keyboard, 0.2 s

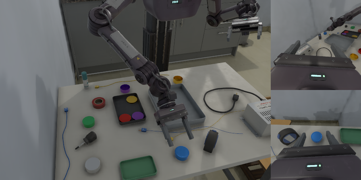R 156 620 495, 32 54 -78, -92 0 -38, 72. L 477 420 904, -39 22 -89, -85 29 44, 110. Base. Camera 686, 0 62 78, 100 1 0

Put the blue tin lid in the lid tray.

R> d4 f8 s9
